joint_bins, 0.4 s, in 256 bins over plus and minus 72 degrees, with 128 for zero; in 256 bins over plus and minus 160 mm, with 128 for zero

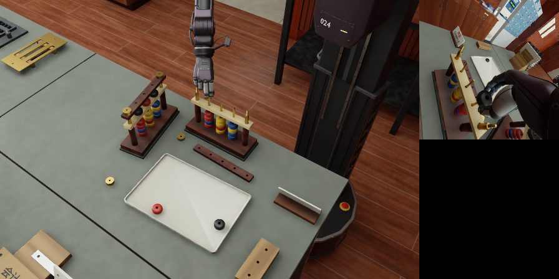R joints 89 78 -124 118 74 -23 -3, 392 -248 197, 0 0 -100, 70 71 0, 27, tips 13 19 104, 20 59 105, 6 58 105, -9 35 49, -18 34 44. Torso joints 821. Base. Camera 1062 458 1061, -46 -48 -75, -72 70 -1

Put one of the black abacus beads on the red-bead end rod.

116 121 128 119 119 139 134 37 128 130 128 128 126 128 127 126 128 128 129 127 128 128 127 128 128 128 128
